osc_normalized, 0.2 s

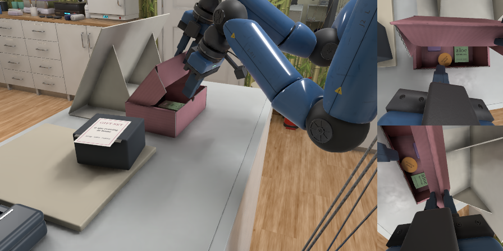R 608 62 175, 43 14 -89, 85 27 45, 21. L 512 144 111, 48 4 -88, 11 -99 2, 0. Base. Camera 19 720 381, 58 -68 -44, -75 -66 3

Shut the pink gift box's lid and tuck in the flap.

[0.000, 0.000, 0.000, 0.000, 0.000, 0.000, 0.58, 0.081, -0.103, -0.071, 0.021, 0.031, -0.031, 1.00, 0.000, 0.000, 0.000]
